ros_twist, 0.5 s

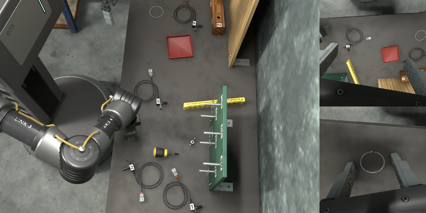R 465 -103 13, 0 0 -100, -55 84 0, 59. L 356 151 399, 0 0 -100, 0 100 0, 110. Base. Camera 705 -430 1295, -12 33 -94, 94 34 0

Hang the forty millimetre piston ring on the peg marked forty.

right_twist: {linear: {x: 0.001, y: 0.000, z: -0.003}, angular: {x: 0.00, y: 0.00, z: 0.00}}
right_gripper: {position: 0.034}
left_twist: {linear: {x: 0.000, y: 0.000, z: 0.000}, angular: {x: 0.00, y: 0.00, z: 0.00}}
left_gripper: {position: 0.110}
cmd_vel: {linear: {x: 0.000, y: 0.000}, angular: {z: 0.000}}
